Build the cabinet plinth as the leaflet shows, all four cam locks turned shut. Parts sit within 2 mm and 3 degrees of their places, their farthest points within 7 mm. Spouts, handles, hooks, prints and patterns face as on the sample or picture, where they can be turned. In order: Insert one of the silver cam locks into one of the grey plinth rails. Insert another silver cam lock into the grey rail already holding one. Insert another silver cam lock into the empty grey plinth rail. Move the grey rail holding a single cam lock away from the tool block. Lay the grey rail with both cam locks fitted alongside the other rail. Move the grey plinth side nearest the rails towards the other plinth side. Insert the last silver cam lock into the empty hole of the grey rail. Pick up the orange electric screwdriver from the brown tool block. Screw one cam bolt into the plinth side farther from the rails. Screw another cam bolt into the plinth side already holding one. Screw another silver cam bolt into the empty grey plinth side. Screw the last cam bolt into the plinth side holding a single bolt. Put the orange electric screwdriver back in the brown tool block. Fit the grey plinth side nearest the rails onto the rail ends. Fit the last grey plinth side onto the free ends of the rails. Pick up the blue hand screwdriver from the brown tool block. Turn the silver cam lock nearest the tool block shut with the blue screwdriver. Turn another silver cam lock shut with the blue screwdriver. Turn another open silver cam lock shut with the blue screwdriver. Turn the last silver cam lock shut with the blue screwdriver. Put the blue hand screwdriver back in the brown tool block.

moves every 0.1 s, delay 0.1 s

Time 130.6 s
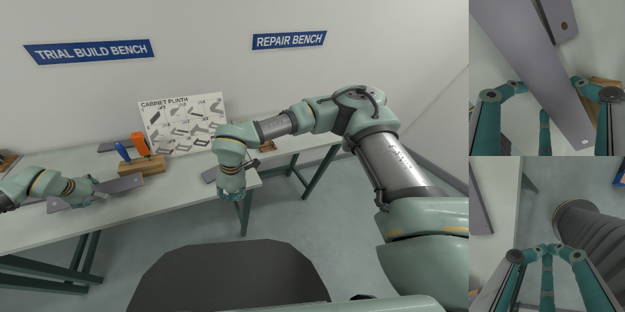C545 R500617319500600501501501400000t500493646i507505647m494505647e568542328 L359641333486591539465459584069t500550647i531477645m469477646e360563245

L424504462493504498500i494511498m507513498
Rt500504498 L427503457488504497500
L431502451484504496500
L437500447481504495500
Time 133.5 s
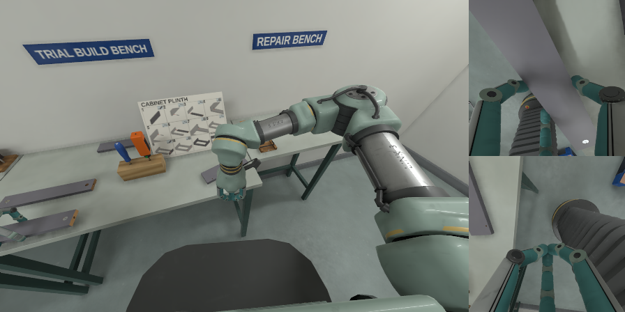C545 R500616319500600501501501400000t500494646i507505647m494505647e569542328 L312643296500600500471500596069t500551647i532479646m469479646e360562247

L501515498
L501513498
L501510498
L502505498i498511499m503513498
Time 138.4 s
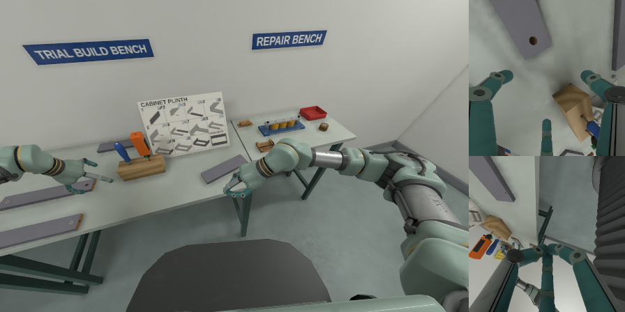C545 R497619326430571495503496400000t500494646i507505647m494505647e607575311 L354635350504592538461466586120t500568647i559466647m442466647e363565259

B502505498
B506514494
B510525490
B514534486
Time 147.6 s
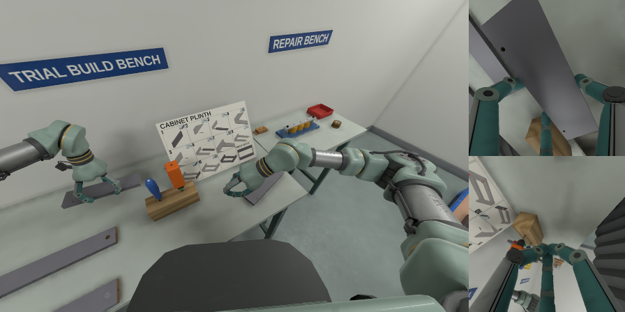C545 R497619326430571495503496400000t500494646i507505647m494505647e607575311 L381626327495599485452510587082t500557646i539476647m462476646e367556270

Rt500504499 L549484429492500503500
L557488433493500502500
L563492439495500502500
Rt500504498 L569495444496500502500
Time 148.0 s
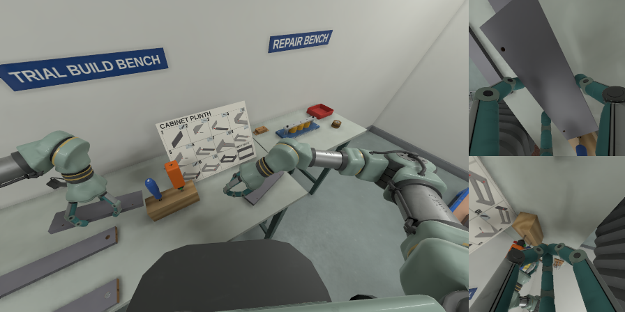C545 R497619326430571495503496400000t500494647i507505647m494505647e607575311 L396622305492597478451515586082t500557646i539476647m462476646e362554260

L573499451
L577502457498500501500
L581506465
L584509472500500500500
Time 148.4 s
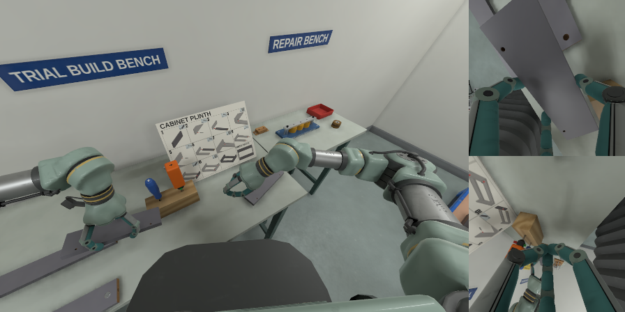C545 R497619326430571495503496400000t500494647i507505647m494505647e607575311 L418622290489596476451516586082t500557646i539476647m462476646e364557265

L585512480502500499500e551532572
L586515487504500498500
L586517496506500497500
L585519504507500496500
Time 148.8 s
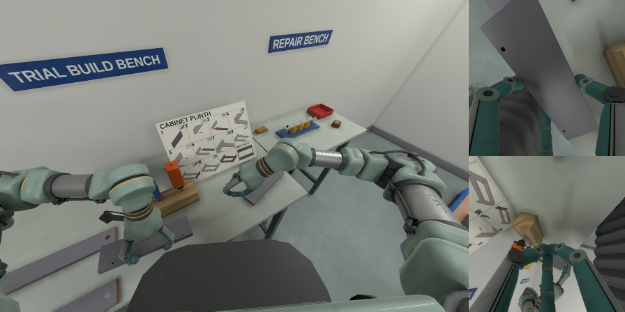C545 R497619326430571495503496400000t500494647i507505647m494505647e606575311 L448627284490597479451514586082t500557646i539476647m462476646e384569293

L582522513509499496500
L579524522510499495500
L573525529511500494500
L565524534512500494500
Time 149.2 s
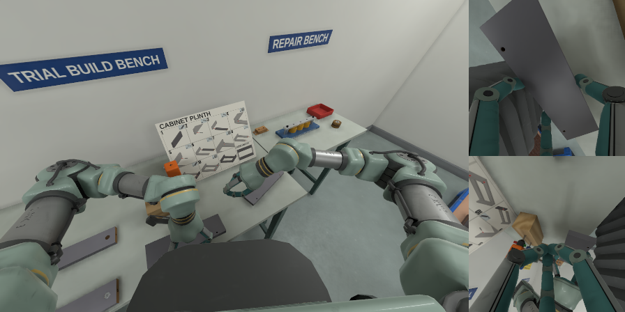C545 R497619326429571495503496400000t500494647i507505647m494505647e606575310 L473635290494599489451507587082t500557646i539476647m462476646e408579307

L553521532511500495500
L540516527509500496500
L526510518506500497500
hold
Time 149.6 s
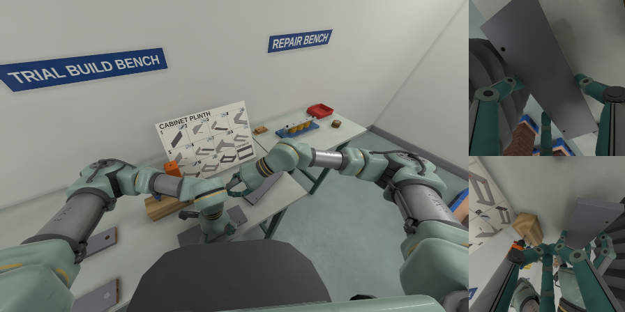C545 R497619326429571495503496400000t500494647i507505647m494505647e606575310 L487641299498600498452501588082t500557646i539476647m462476646e418583310

hold
hold
L499499499501500499500
Ri495498497
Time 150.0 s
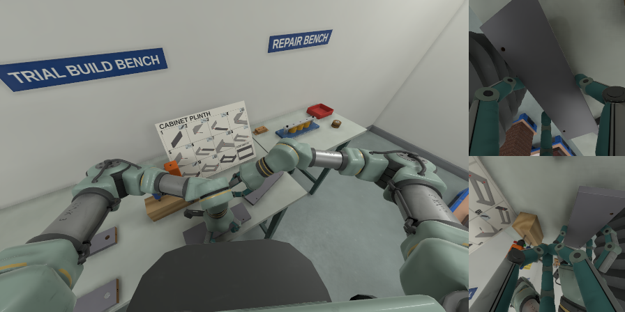C545 R497619326429571495503496400000t500494647i507505647m494505647e606575310 L490642301500600500452500588082t500557646i539476647m462476646e421584311

hold
Rm505497497 L500498499
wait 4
L498499499
L497499499
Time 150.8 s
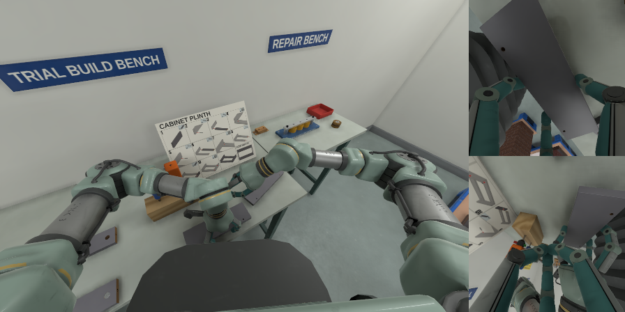C545 R497619326429571495503496400000t500494647i507505647m494505647e606575310 L490642301500600500452500588082t500557646i539476647m462476646e421584311

hold
hold
hold
hold
L500505499
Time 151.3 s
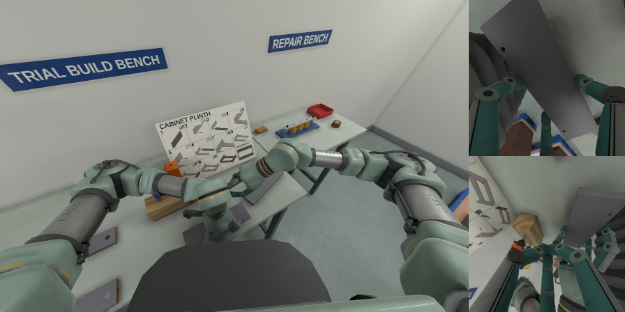C545 R497619326429571495503496400000t500494647i507505647m494505647e606575310 L489642301500600500452500588082t500557646i539476647m462476646e420584310

L500512498
L500516497
L500516497
L500513498
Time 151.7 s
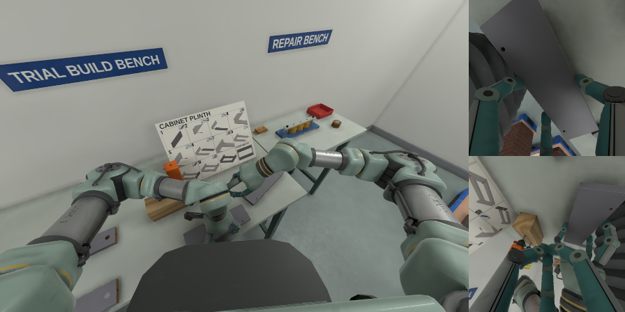C545 R497619326429571495503496400000t500494647i507505647m494505647e606575310 L489646301500600500452500588082t500557646i539476647m462476646e420586310

L500511499e500503499
L500507499e500500500
Lt500486499i498509499m504506499e500498501
Lt500495500i499503500m501503500
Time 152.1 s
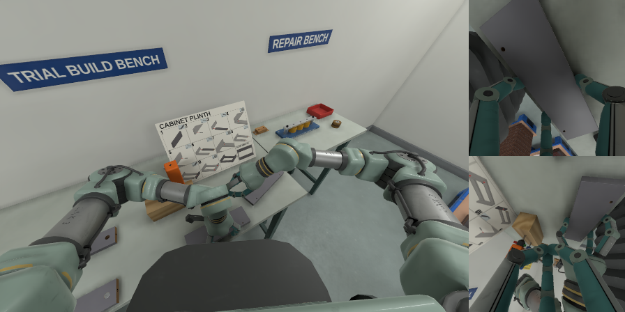C545 R497619326429571495503496400000t500494647i507505647m494505647e606575310 L489650301500600500452500588082t500557646i539476647m462476646e420588309

Rm505498497 Lt500501500i501500500m499500500
Lt500502500i502499500m497500500
Lt500503500i503498500m496499500
Rt500503498 Lt500503500i504498500m495498500
Rm505497498 Lt500511500i515492500m483492500
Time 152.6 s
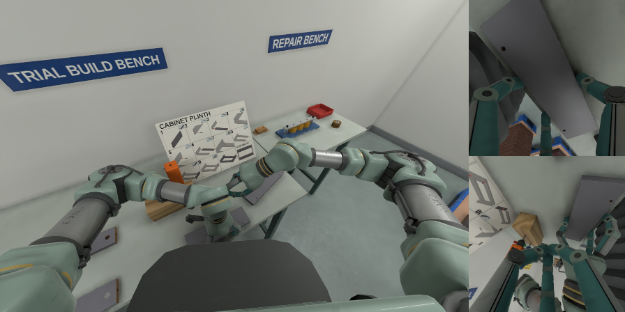C545 R497619326429571495503496400000t500494646i507506647m494506647e606575310 L490650301500600500452500588089t500561646i542474647m459474646e420587309

Li516492500m483492500
Lt500505500m487494500
Lt500498500
hold
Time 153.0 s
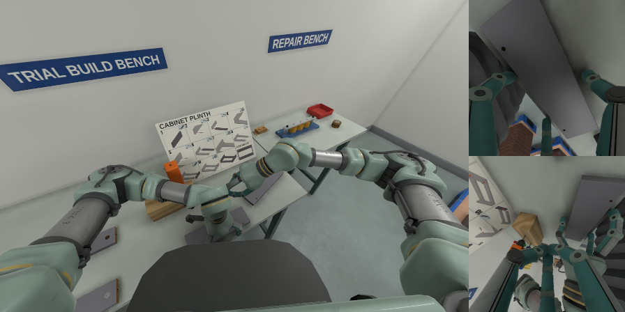C545 R497619326429571495503496400000t500494646i507505647m494505647e606575310 L490650301500600500452500588117t500569646i556467647m444467647e420587309

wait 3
L499491499
L499483498t500493500i497502500m503502500
L497474497500500499500t500485500i490506500m510506500
L493470495499501498500i490506500
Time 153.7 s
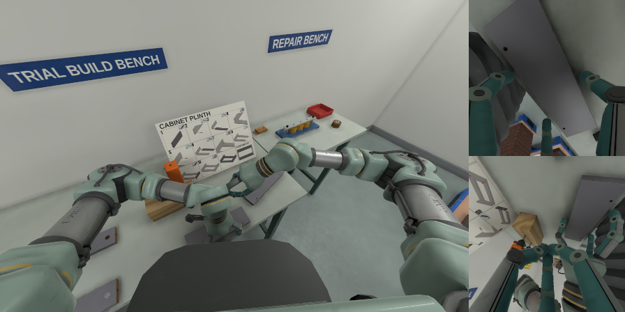C545 R497619326429571495503496400000t500494646i507505647m494505647e606575310 L489648301500600500452500588115t500565646i557467647m443467647e420586310

L480474487498503493500t500492500i490506500m510506500
L465481479497505487500i490506500m510506500
L448487471497508480500t500499500i490506500m510506500
L436490468498510475500t500496500i490506500m510506500
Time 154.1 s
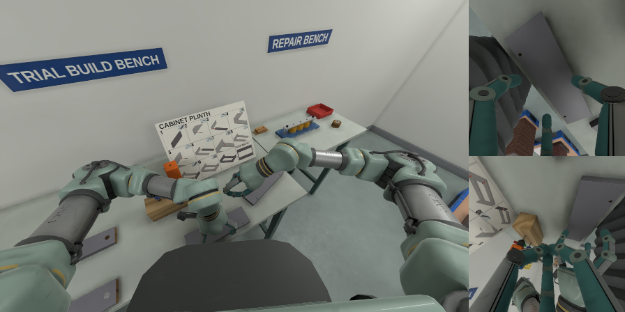C545 R497619326429571495503496400000t500494646i507505647m494505647e606575310 L483640297509600498455506589086t500552646i544475647m457475647e404584303

L429490471500512473500t500493500i490506500m510506500
L428490478502513473500t500488500i490506500m510506500
L429489489504513474500t500488500i490506500m511506500
Rt500504498 L430488499507513475500t500488500i489506500m511506500
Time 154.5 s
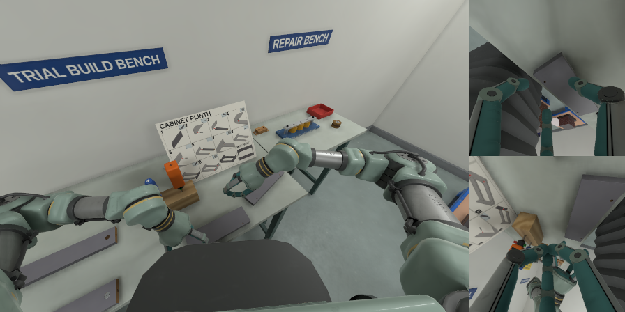C545 R497619326429571495503496400000t500494646i507505647m494505647e607575310 L466637289533594494469517593066t500546646i534480647m467481647e378582279

L432487510510512477500t500488500i489506500m511506500
L434487520514512479500t500488500i495503500m505503500
L435487528516512481500t500488500i495503500m505503500
L437487538519514483500t500498500i496503499m504503499
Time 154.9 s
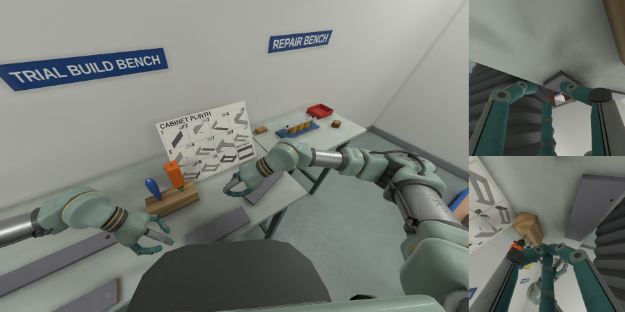C545 R497619327429571495503496400000t500494646i507505647m494505647e607575311 L444634291556583495487515598038t500530646i522487647m478487647e360568248

L439488546520515485500t500496498i490506496m510506496
L444489554522516489500t500499500i499501499m501501499
L449491560523516493500t500494499i495503498m505503498
L456493565524517498500t500491498i493504497m507504497e509513537
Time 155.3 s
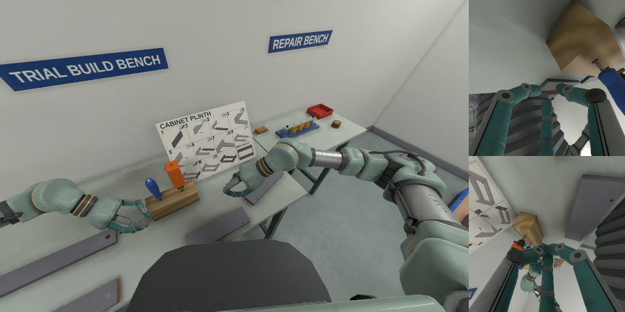C545 R497619327430571495503496400000t500494646i507505647m494505647e607575311 L422630307570572502505492600025t500524646i516491645m484491645e359565244

L462496569524517503500t500501500i502499501m498499501
L470499573523518509500t500502501i504497502m495497502
Rt500504499 L477502576522519514500m493496503
L485506577520521519500
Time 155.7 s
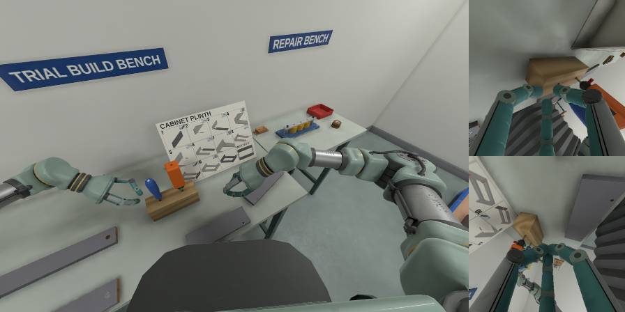C545 R497619326430571495503496400000t500494646i507505647m494505647e607575311 L411629326569572507521470593022t500521645i516491645m485491645e362568254

L492510578518523524500
Rt500504498 L501514578514525530500
L508517577511526534500
L514519570507525536500
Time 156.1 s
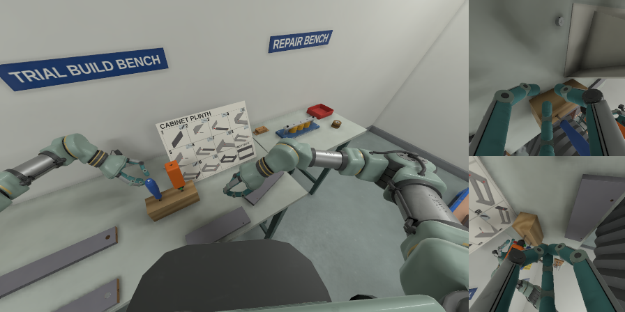C545 R497619326430571495503496400000t500495647i507506647m493506647e607575311 L406634354550586507554462575028t500523646i518489646m481489646e377570284

L516519562505523535500
L515515547503519529500
L512510534502514522500
L507505519501509514500
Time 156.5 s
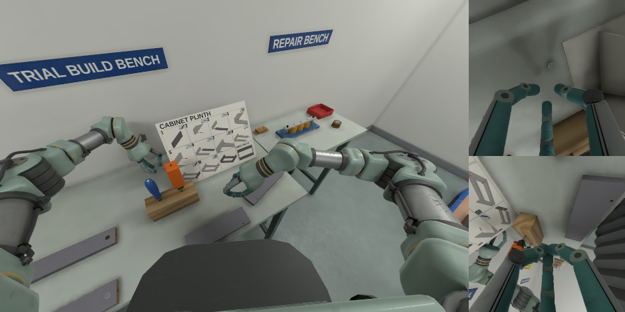C545 R497619326430571495503496400000t500495647i507506647m494506647e606575310 L409640371522597503579480558028t500523646i518489646m481489646e392568300

hold
L501499502501502504500
hold
hold
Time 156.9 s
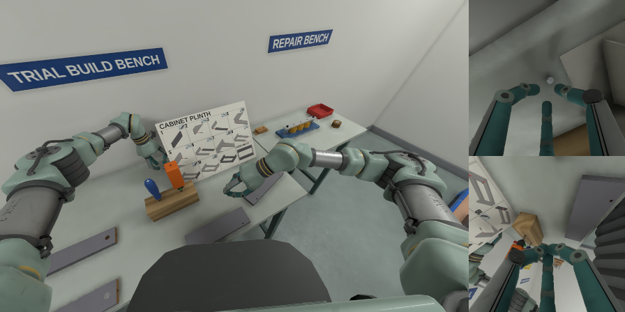C545 R497619326429571495503496400000t500495647i507506647m494506647e606575310 L410641377510599502585490552028t500523646i518489646m481489646e401567306

L501499498
hold
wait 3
L501499497
hold
